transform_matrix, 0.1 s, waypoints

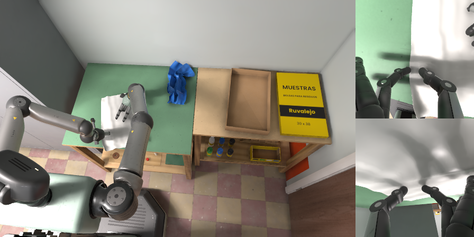R 687 4 819, -2 58 -81, -100 0 3, 30, tips 0 -25 145, 23 103 129, 0 23 146, -23 100 132. L 483 92 819, 39 9 -92, 23 -97 0, 15, tips 0 18 145, 23 -102 129, 0 -16 147, -23 -103 129. Base. Camera 2 -504 2150, 42 10 -90, 10 -99 -6
right matrix: -0.019 -1.000 -0.019 0.687 -0.812 0.004 0.584 0.004 -0.584 0.027 -0.811 0.819; gripper: 0.030; thumb: 0.000 -0.025 0.145; index: 0.023 0.103 0.129; middle: 0.000 0.023 0.146; ring: -0.023 0.100 0.132
left matrix: 0.893 0.226 0.389 0.483 0.205 -0.974 0.095 0.092 0.401 -0.005 -0.916 0.819; gripper: 0.015; thumb: 0.000 0.018 0.145; index: 0.023 -0.102 0.129; middle: 0.000 -0.016 0.147; ring: -0.023 -0.103 0.129
base: 0.000 0.000 0.000

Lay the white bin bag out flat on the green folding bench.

right matrix: -0.021 -1.000 -0.020 0.686 -0.813 0.005 0.582 0.005 -0.582 0.029 -0.813 0.817; thumb: 0.000 -0.025 0.144; ring: -0.023 0.103 0.128
left matrix: 0.896 0.227 0.382 0.475 0.204 -0.974 0.101 0.093 0.394 -0.013 -0.919 0.817; gripper: 0.016; thumb: 0.000 0.017 0.145; middle: 0.000 -0.015 0.147; ring: -0.023 -0.102 0.129
